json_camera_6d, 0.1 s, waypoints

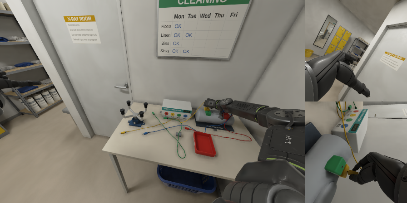R 433 37 796, 43 17 89, -83 -30 46, 3, tips 14 28 105, 15 49 106, 6 38 52, -9 36 47, -18 35 43. L -401 -67 306, 2 -39 92, 97 23 7, 81, tips 13 10 103, 18 -89 104, 3 -89 105, -11 -90 102, -24 -88 86. Base. Head -28 33. Camera 604, 0 -84 -55
{"right": {"position": [0.433, 0.037, 0.796], "rotation": [-0.347, 0.938, -0.012, -0.833, -0.303, 0.463], "gripper": 0.003, "thumb": [0.014, 0.028, 0.105], "index": [0.015, 0.049, 0.106], "middle": [0.006, 0.038, 0.052], "ring": [-0.009, 0.036, 0.047], "little": [-0.018, 0.035, 0.043]}, "left": {"position": [-0.401, -0.067, 0.306], "rotation": [0.235, -0.895, -0.379, 0.972, 0.225, 0.070], "gripper": 0.081, "thumb": [0.013, 0.010, 0.103], "index": [0.018, -0.089, 0.104], "middle": [0.003, -0.089, 0.105], "ring": [-0.011, -0.090, 0.102], "little": [-0.024, -0.088, 0.086]}, "base": [0.000, 0.000, 0.000], "head": [-0.488, 0.575]}

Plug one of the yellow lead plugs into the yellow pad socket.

{"right": {"position": [0.434, 0.037, 0.796], "rotation": [-0.347, 0.938, -0.024, -0.833, -0.296, 0.467], "gripper": 0.011, "thumb": [0.014, 0.022, 0.105], "index": [0.013, 0.056, 0.105], "middle": [0.006, 0.038, 0.053], "ring": [-0.009, 0.035, 0.048], "little": [-0.018, 0.033, 0.044]}, "left": {"position": [-0.401, -0.067, 0.305], "rotation": [0.235, -0.894, -0.381, 0.972, 0.225, 0.071], "gripper": 0.081, "thumb": [0.013, 0.010, 0.103], "index": [0.018, -0.089, 0.104], "middle": [0.003, -0.089, 0.105], "ring": [-0.011, -0.090, 0.102], "little": [-0.024, -0.088, 0.086]}, "base": [0.000, 0.000, 0.000], "head": [-0.485, 0.578]}
